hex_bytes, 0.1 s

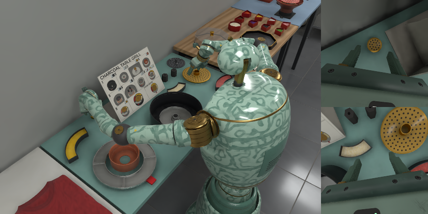R 201 989 1425, -26 92 29, 74 0 67, 72. L -363 1070 1149, -11 86 50, 98 0 21, 68. Base. Camera 1130, 0 67 74, 100 0 0

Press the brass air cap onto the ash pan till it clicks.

8008008008008008005888137FF84780080080061F800800800
